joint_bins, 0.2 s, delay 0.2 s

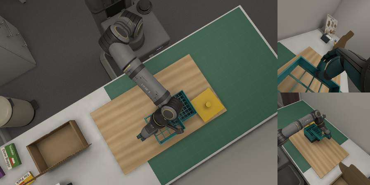R joints -122 -38 -111 85 -76 84 111, 531 -189 183, 18 -4 -98, 1 -100 4, 36, tips 13 13 104, 18 62 105, 3 62 105. Torso joints 478. Base. Camera 461 -194 1045, -12 7 -99, 52 85 0

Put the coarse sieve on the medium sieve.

120 129 129 135 131 133 141 66 128 128 128 128 128 128 128 128 128 128 128 128 128
